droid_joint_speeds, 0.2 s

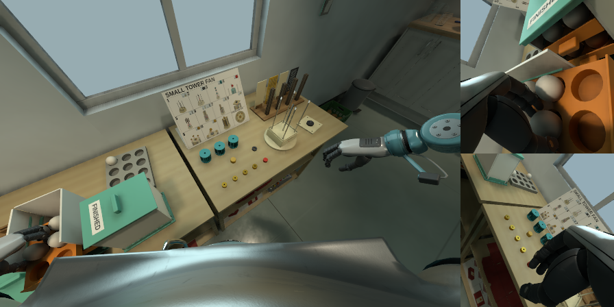R joints 1 104 -26 119 129 -31 -63, 340 -353 253, 3 2 -100, 51 86 3, 25, tips 15 27 125, 21 67 125, 5 67 125. L joints -33 14 67 117 68 -79 -66, 164 551 162, 7 24 -97, -96 29 0, 45, tips 15 -17 125, 21 -77 126, 4 -76 126. Torso joints 409. Base. Head -3 55. Camera 110 -4 675, 57 -3 -82, -5 -100 0

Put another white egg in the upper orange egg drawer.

[0.00, 0.00, 0.00, 0.00, 0.00, 0.00, 0.00, 0.73, 0.000, 0.000, 0.000, 0.000, 0.000, 0.000, 0.000, 0.000, 0.000, -0.02, 0.04, 0.05, 0.06, 0.04, -0.05, 0.07, 0.53, 0.000, 0.000, 0.000, 0.000, 0.000, 0.000, 0.000, 0.000, 0.000, 0.000, 0.000, 0.000, 0.00, 0.00, 0.00]
